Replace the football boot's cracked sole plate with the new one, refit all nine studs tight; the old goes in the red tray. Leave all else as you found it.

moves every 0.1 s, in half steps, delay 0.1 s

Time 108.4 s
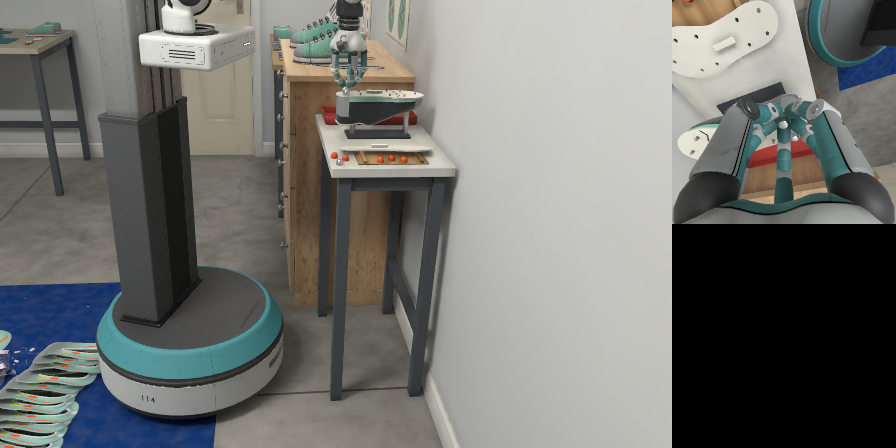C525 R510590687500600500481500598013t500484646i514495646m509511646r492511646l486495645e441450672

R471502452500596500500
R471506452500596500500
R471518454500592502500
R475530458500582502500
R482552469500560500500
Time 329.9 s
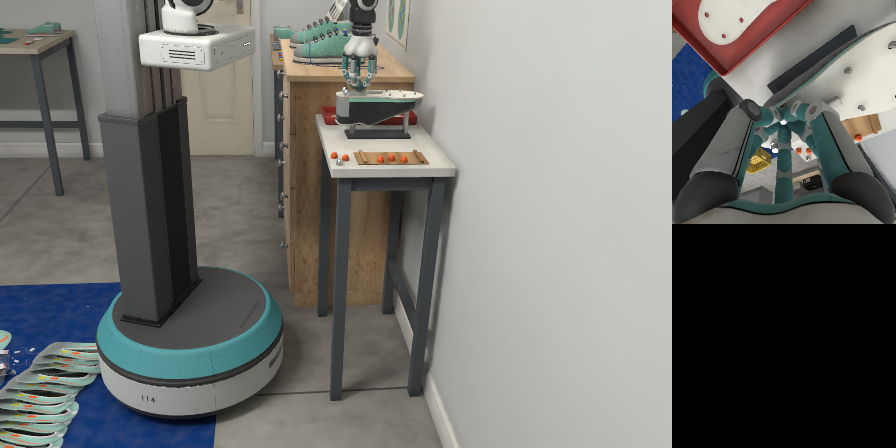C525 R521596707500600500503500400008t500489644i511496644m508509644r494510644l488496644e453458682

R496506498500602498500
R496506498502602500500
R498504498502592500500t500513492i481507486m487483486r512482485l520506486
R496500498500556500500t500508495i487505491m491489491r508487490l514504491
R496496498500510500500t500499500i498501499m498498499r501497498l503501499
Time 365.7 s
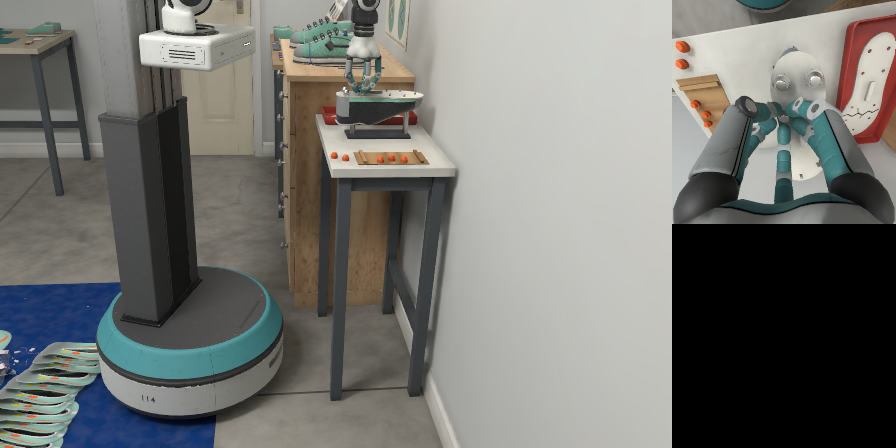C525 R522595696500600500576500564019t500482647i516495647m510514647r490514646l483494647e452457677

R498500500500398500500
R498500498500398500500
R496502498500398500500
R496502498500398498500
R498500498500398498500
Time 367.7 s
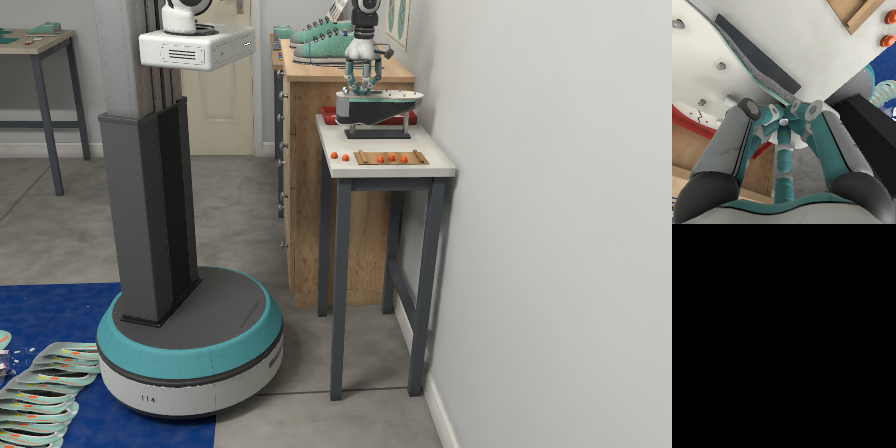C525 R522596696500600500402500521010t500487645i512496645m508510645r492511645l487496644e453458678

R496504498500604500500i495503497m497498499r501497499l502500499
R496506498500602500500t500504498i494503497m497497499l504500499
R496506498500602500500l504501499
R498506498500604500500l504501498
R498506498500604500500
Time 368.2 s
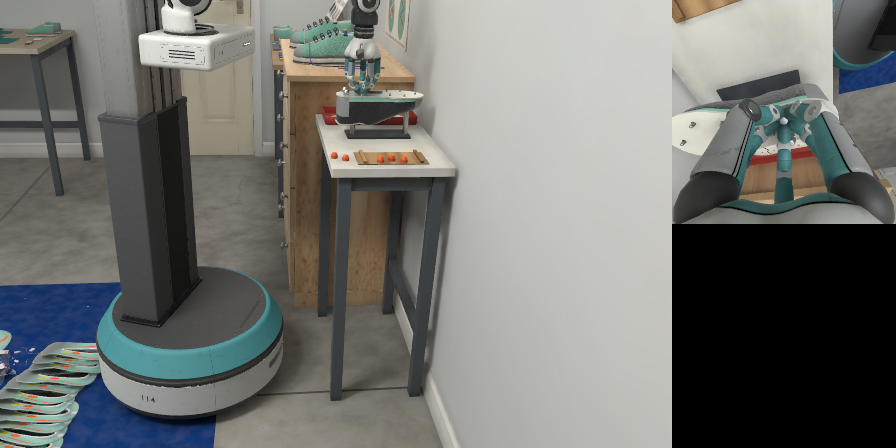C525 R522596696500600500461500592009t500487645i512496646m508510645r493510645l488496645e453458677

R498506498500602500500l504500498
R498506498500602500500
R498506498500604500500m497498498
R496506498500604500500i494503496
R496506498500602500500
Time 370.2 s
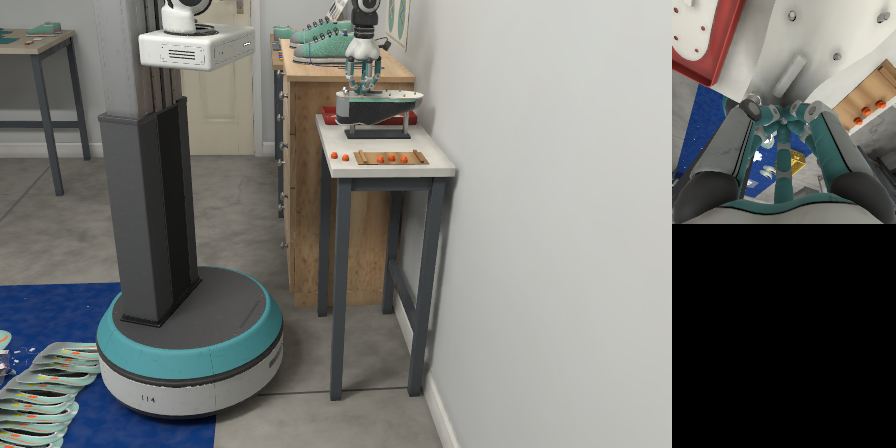C525 R522596696500600500467500406009t500487645i511496645m507509645r492510645l487496645e453458678

R496506498500604500500i495503497r501496498l505500497
R496506498500594500500i497502498m498499499r501498498l504500498
R496502498502556500500t500501500i499501500m499500500r500499500l501500500
R496498498502510500500t500499500i501500500m501500500r500501500l499500500
R496496498500456500500m501501500
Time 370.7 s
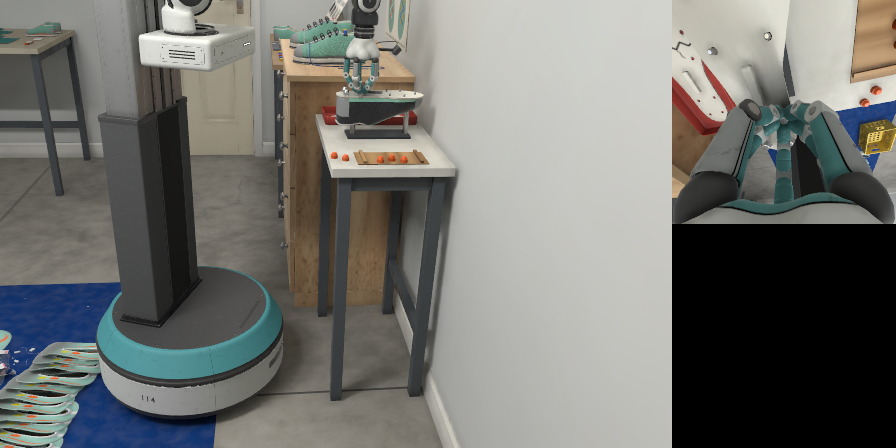C525 R522596696500600500413500450010t500486646i512496646m508510645r492511645l487496645e453458677

R496496500500416498500t500499500r499501500l499500500
R496498500500400498500t500499500i501500500
R496498498500398500500t500498501i502499501m501502501r499502501l498499501
R498500498500398500500i503499501r499502501
R498500498500398500500t500498501m501502501
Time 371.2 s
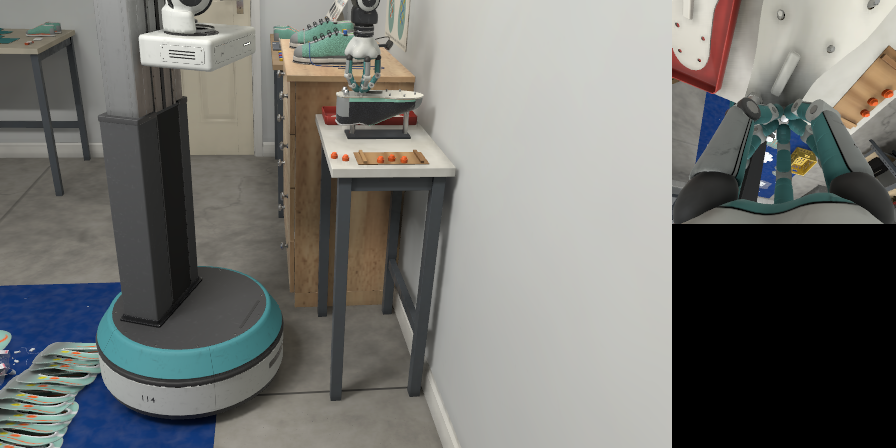C525 R522595696500600500484500401014t500484646i514495646m509512645r491512645l485495646e452457677

R498500498500398500500m501502501r499502501l498500501
R498500498500398500500i502500500m501502501
R496502498500398500500t500499500
R496502498500398500500
R496500498500398500500m501501500
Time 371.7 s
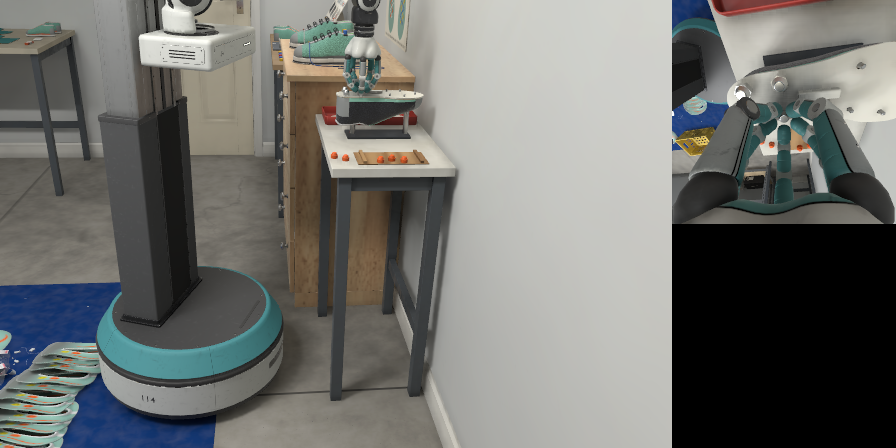C525 R522595696500600500566500424018t500483647i517495646m510514646r490514646l484495646e452457677

R498500498500398500500
R498500498500398500500
R498502498500398500500
R496500498500398500500
R496500498500398500500
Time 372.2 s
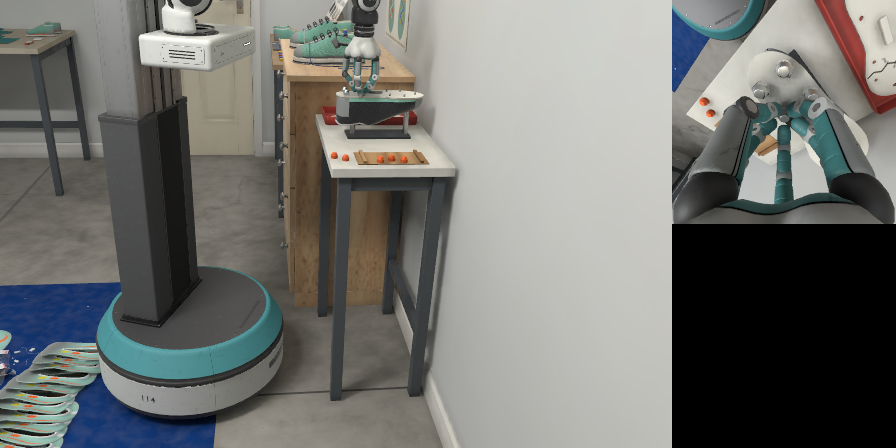C525 R522595696500600500598500521019t500483647i517495646m510515646r490514646l484495646e452457677

R498500498502398500500
R498502498500398500500
R496500498500398498500
R496500500500396500500
R498500498500398500500
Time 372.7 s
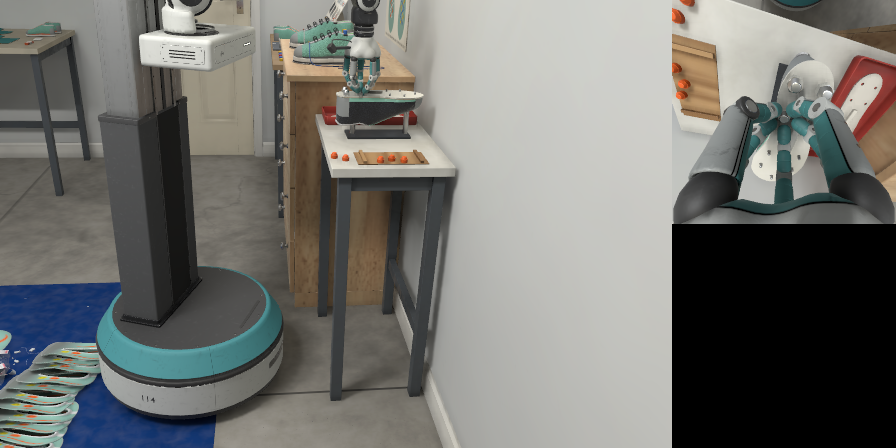C525 R522595696500600500547500588019t500483647i517495646m511515646r490514646l484495647e452457677

R498502498500398500500
R496500498500398500500
R496500498500398498500
R496500498500398498500
R498500498500398500500
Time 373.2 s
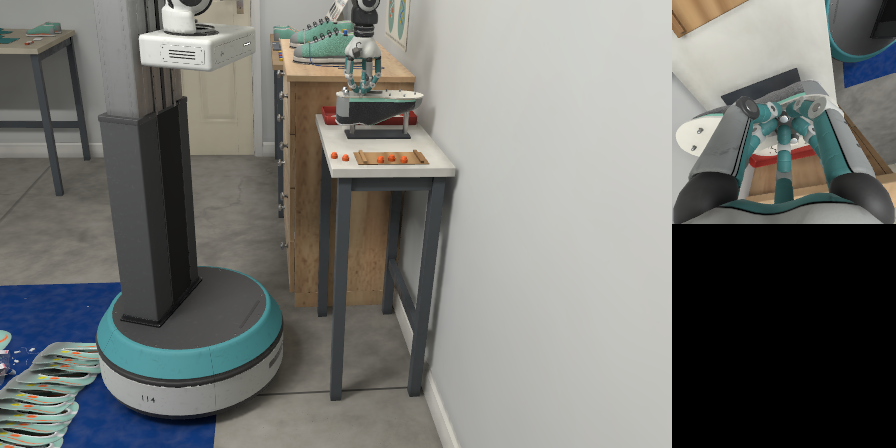C525 R522595696500600500454500589019t500483647i517495646m511515646r490514646l484495647e452457677

R498500500500398500500
R498502498500398500500
R496502498500398500500
R496504498500410498500
R496510498500448498500
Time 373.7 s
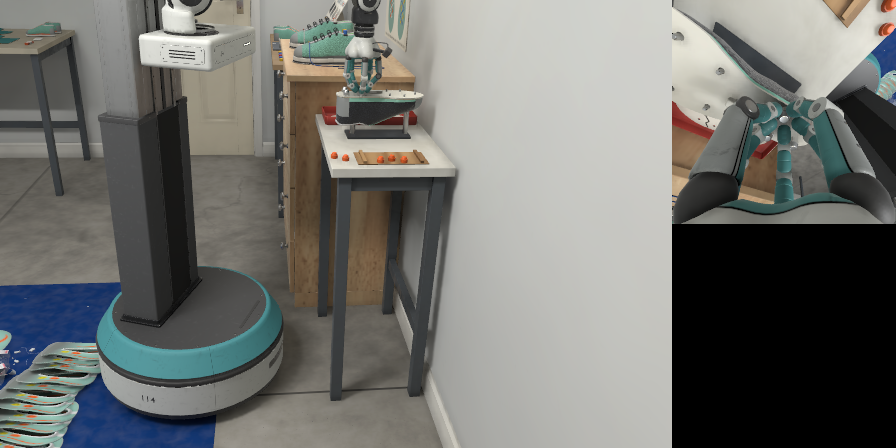C525 R522595696500600500401500513019t500483647i517495646m511515646r490514646l484495647e453457677

R498512498t500502500i498500500m499498500r501498500l502500500
R498508498t500501499i499500499m499499499r501499499l502500499
R496504498t500509495i488504493m492489493r508489493l513504493
R496502498t500516491i479507487m487482486r513482486l522507486
Rt500517490i478507486m487482486r514481485l523507484
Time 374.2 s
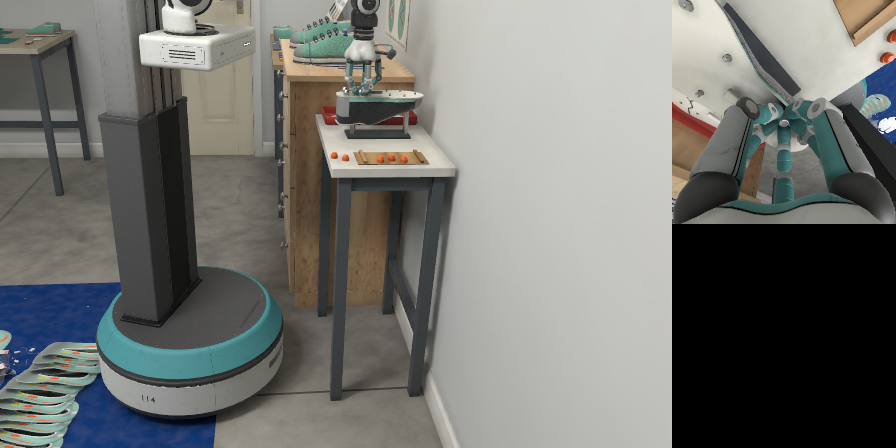C525 R522597696501600500400501499014t500485645i514496645m509512645r492512645l486496646e454458678

Rt500518489i477507484m486481484r514480483l525507482
Rt500513492i482504488m490486489r511484487l519505487
R498506498500512502500t500511493i481505486m489484487r511484486l520506485
R498506498500552500500t500512492i480506485m488483486r512483485l521506484
R498506498500588500500i479506485m487483485r512482485l522506484
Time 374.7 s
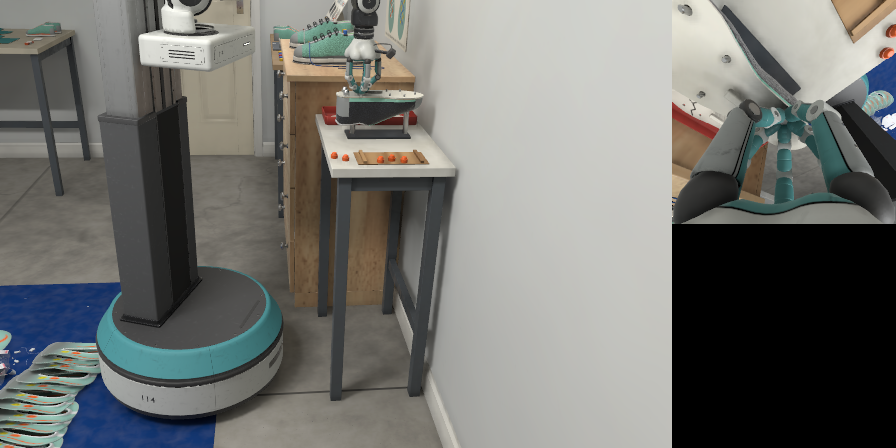C525 R522596696500600500400500508006t500490643i512497644m507510644r494509644l488497644e453458678

R498506498500602500500t500513491i478506483m487482484r513481483l523507482
R498506498500604500500t500514490i477507482m486481483l524507481
R496506498500604500500
R496506498500604500500
R496506498500604500500
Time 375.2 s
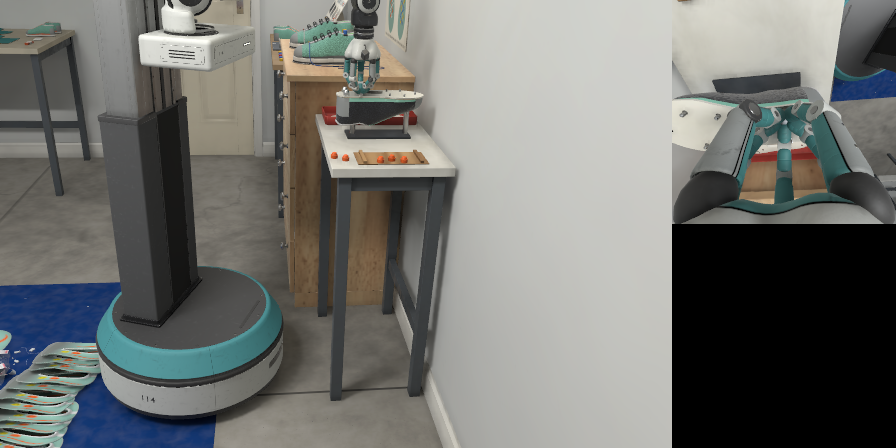C525 R522596696500600500448500585006t500490643i512497644m507509643r494509644l488497644e453458678

R496506498500602500500
R496506498502602500500
R496506498502604500500r514480482
R496506498500604500500
R496506498500604502500
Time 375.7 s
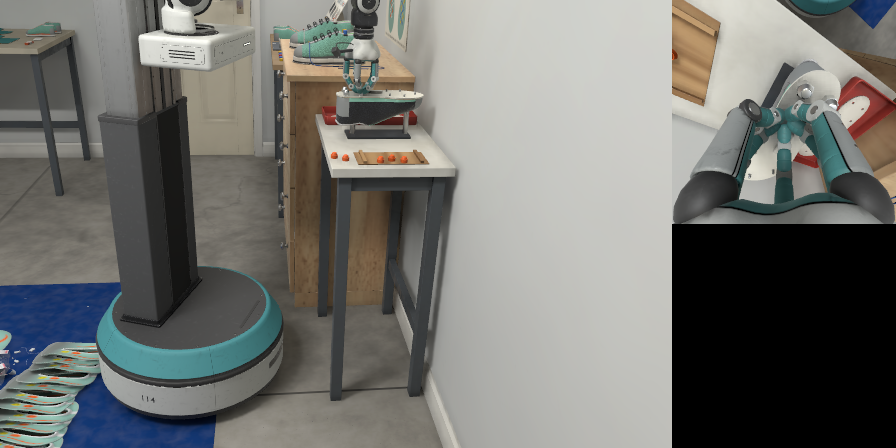C525 R522596696501600500549499587006t500490643i512497644m507509644r494509644l488497644e453458678

R496506498500604502500
R496506498500604500500
R496506498500604500500
R496506498502604500500
R496506498502604500500
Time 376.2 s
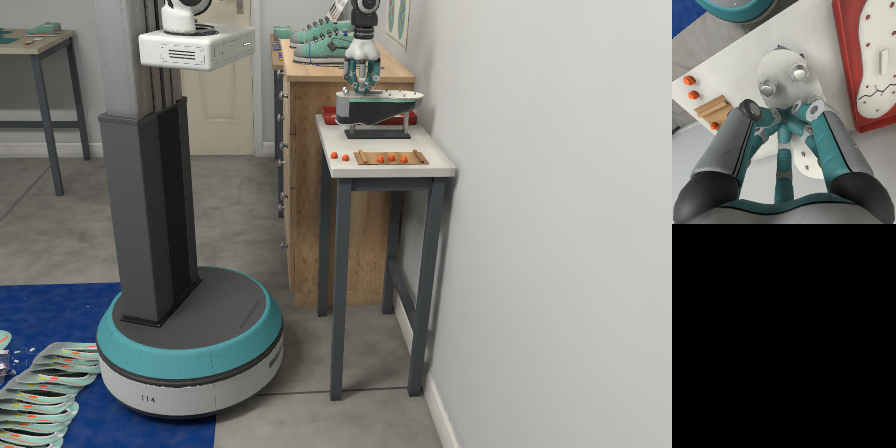C525 R522596696500600500598500519006t500490643i512497644m507509644r494509644l488497644e453458678

R496506498500604500500
R498506498500604502500t500515490i476508481m485481482r513478481l526506480
R496506500502604502500t500516489i476509480m483480480r513476479l527505479
R496506500500606500500
R496506498500606500500
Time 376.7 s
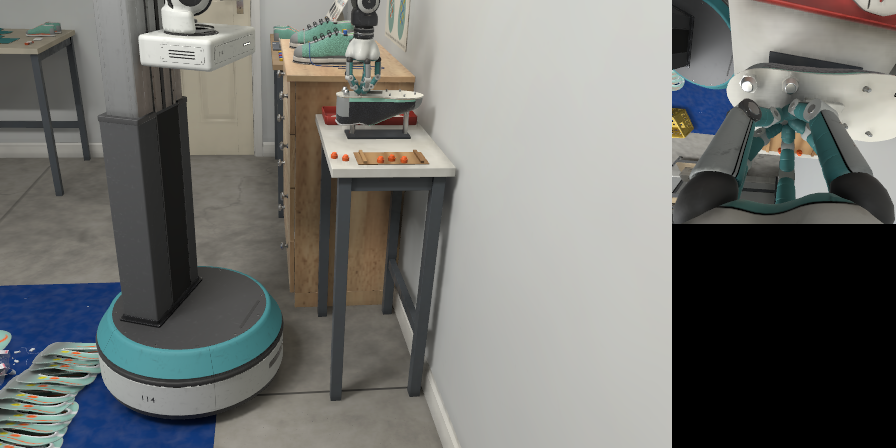C525 R522596696500600500571500430009t500489643i510492644m511506644r499513644l488502644e453458678

R498506498502606500500
R498506498502604500500r506474481l527499481
R498506496500604500500t500515490i478514481m478487482r502476483
R498504496500604500500t500514491i478514482m478489484r500477485l525494483
R498504496500604500500r498481489
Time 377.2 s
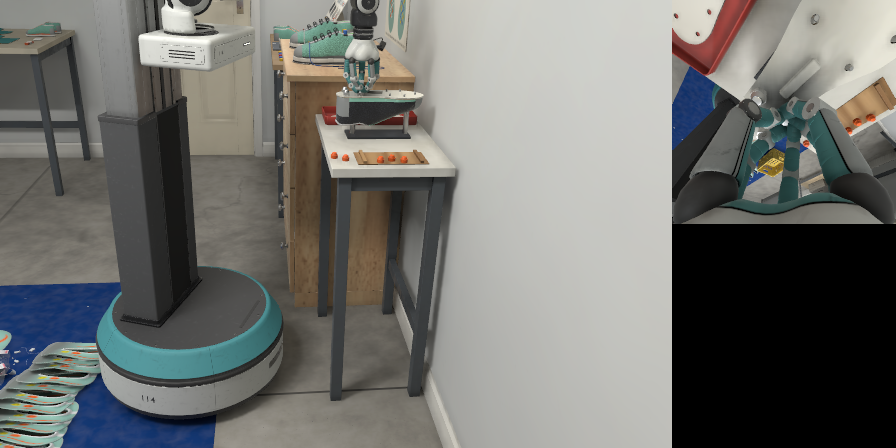C525 R522597697501600500483500402008t500491642i509490643m514499641r509510638l491509641e453458678

R498504494500606500500r498481489l523491485
R496504496500606502500r499482490
R498506496500588500500m479492487r499482491l519492488
R498508496500548500500i479515483r498483491
R496506496500516500500t500492504i507505503m495513506r484503509l493486507
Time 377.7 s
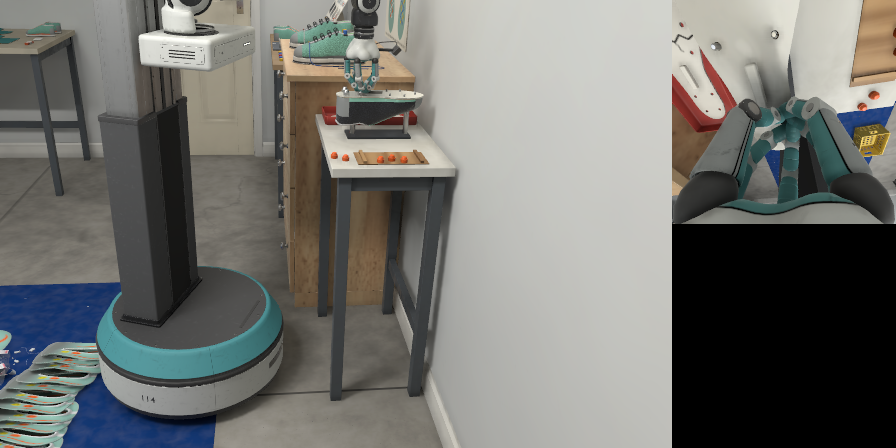C525 R522596697500600500414500449007t500490643i510489644m514498640r508508637l494510639e453458678

Rt500500501i496509497m489506500r489496504l503489502
Rt500509495i485512489m483496492r496487496l515492494
Rt500512493i481510487m488489490r506486490l517499490
R500504498t500505496i490507493m493496495r501493495l509498495
R500496498t500497501i502503500m500505501r494502501l496495501
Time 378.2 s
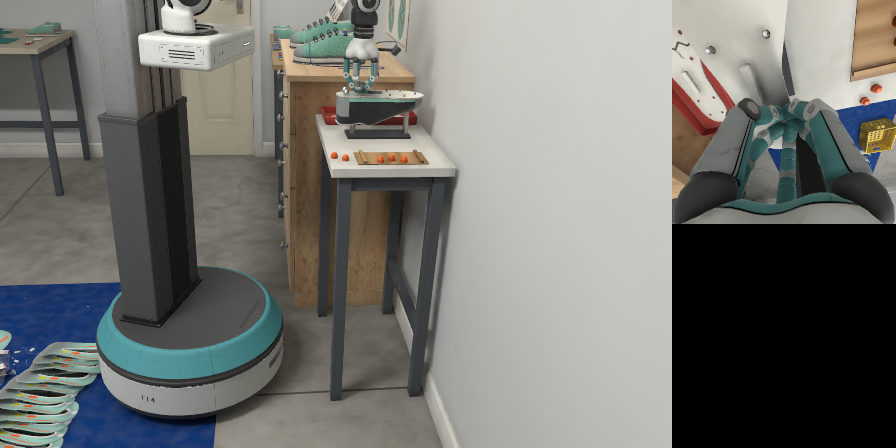C525 R522596696500600500412500452007t500487644i511493644m510504643r501511643l490506643e453458678

R498482496t500493503i508501502m504510504r491507504l490493504
R495472486500492498500t500493503m503510504r492506504l490493504
R489472463500474498500m501508503r492502503l495492503
R482480437500456500500m499504501l499494501
R480494412500440500500
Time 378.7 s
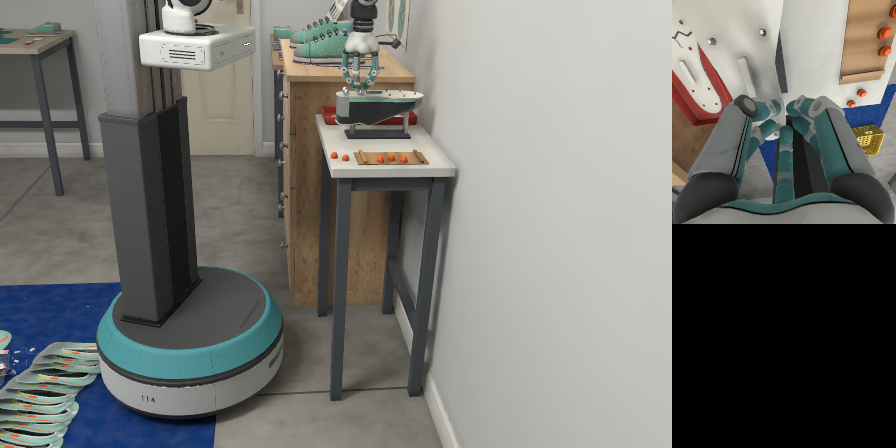C525 R521591691501600500419500441022t500480647i518494646m512515647r490516647l481496647e449455675

R477510398500430500500
R475528396500424500500
R477544400500420500500r500501500
R477558404498420500500
R478564406498420500500
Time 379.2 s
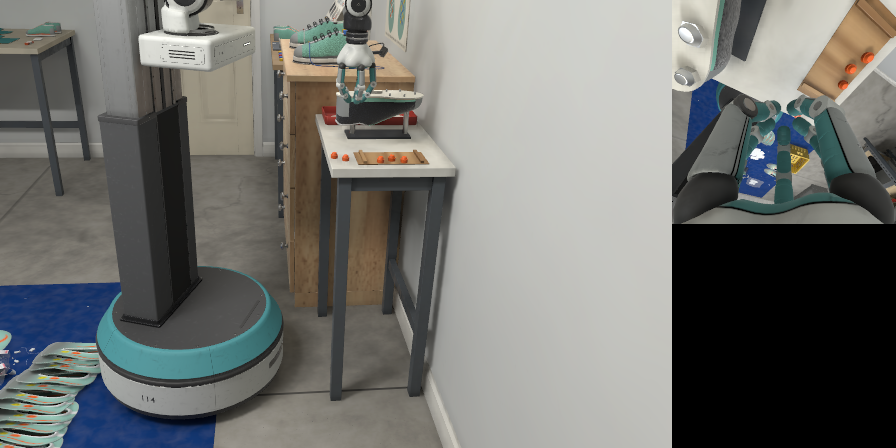C525 R516597664500600501475501403023t500480647i519493646m511516647r489516647l481494647e449454665

R478566410498422500500
R480560416500428500500
R482546437500446500500
R489530459498464500500
R493514481498482498500
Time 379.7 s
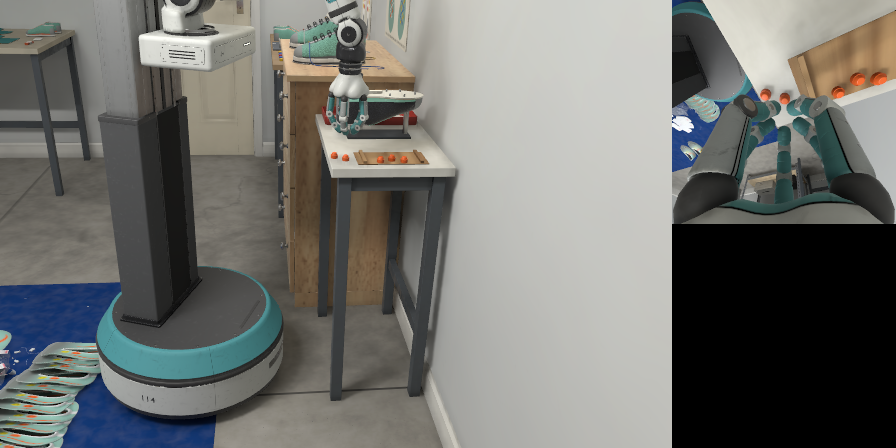C525 R511612644500600501536501407023t500480647i519493646m511516647r489516647l481494647e458461653

R496504494
R496500498500500500500
hold
R498502498
R498512498
R498526498
